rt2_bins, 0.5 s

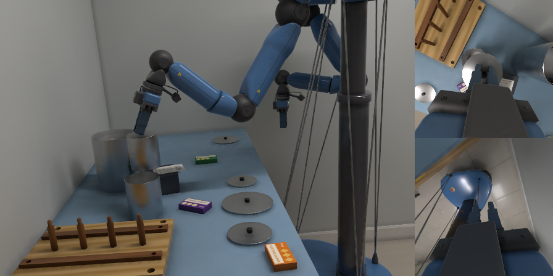R 193 -210 97, 0 0 -100, 5 -100 0, 21. L 517 571 278, 33 26 -91, 61 -79 0, 16. Base. Camera -123 1658 574, 34 -90 -27, -94 -33 -8

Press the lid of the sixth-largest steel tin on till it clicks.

0 128 128 128 128 128 128 199 127 154 113 128 128 140 255 128 128 128
